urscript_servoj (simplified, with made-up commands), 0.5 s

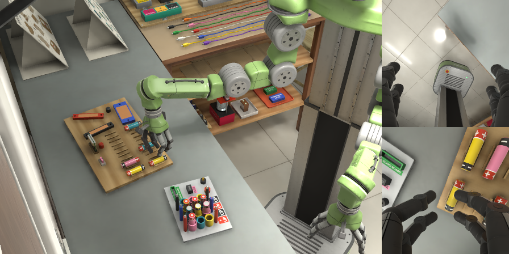R joints 35 0 75 29 59 -129 103, 503 -426 91, 12 18 -98, 3 -98 -18, 25, tips 18 -20 147, 18 21 147, -18 20 147, -18 -20 147. L joints 11 -16 90 42 113 157 -150, 491 273 160, 0 0 -100, 31 -95 0, 126, tips 18 74 147, 18 -74 147, -18 -74 147, -18 74 147. Torso joints 809. Base. Camera 1392 463 1415, -55 -46 -70, -63 78 -1
right: servoj([0.6137, -0.0065, 1.3021, 0.5006, 1.0384, -2.2495, 1.8000])
right: rq_move(204)
right: set_thumb([0.018, -0.020, 0.147])
right: set_index([0.018, 0.021, 0.147])
right: set_middle([-0.018, 0.020, 0.147])
right: set_ring([-0.018, -0.020, 0.147])
left: servoj([0.1865, -0.2773, 1.5730, 0.7288, 1.9660, 2.7336, -2.6212])
left: rq_move(0)
left: set_thumb([0.018, 0.074, 0.147])
left: set_index([0.018, -0.074, 0.147])
left: set_middle([-0.018, -0.074, 0.147])
left: set_ring([-0.018, 0.074, 0.147])
set_torso([0.809])
set_base([0.000, 0.000, 0.0000])

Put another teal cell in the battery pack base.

right: servoj([0.6887, 0.1393, 1.1698, 0.4336, 0.7670, -2.1700, 2.0002])
right: set_index([0.018, 0.021, 0.146])
right: set_middle([-0.018, 0.021, 0.147])
right: set_ring([-0.018, -0.020, 0.146])
left: servoj([0.1869, -0.2761, 1.5982, 0.7068, 1.9533, 2.7475, -2.6341])
set_torso([0.803])
set_base([0.000, 0.000, -0.0001])
